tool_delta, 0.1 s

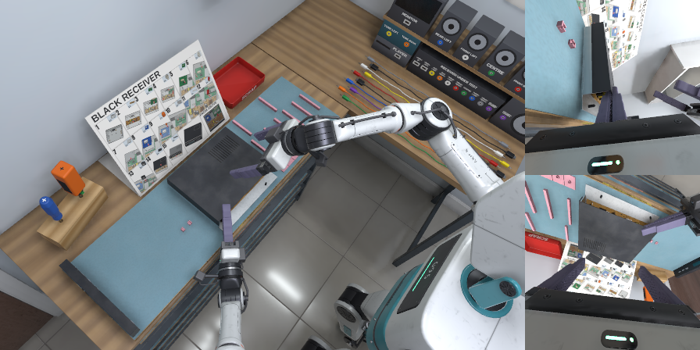R 80 866 542, -53 81 26, -45 0 -89, 128. L 35 1036 454, -10 -1 99, 0 -100 -1, 2. Base. Camera 1109, 12 87 48, 99 -14 0

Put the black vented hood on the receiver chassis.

R500500500 L500500500500500500510 B500500500
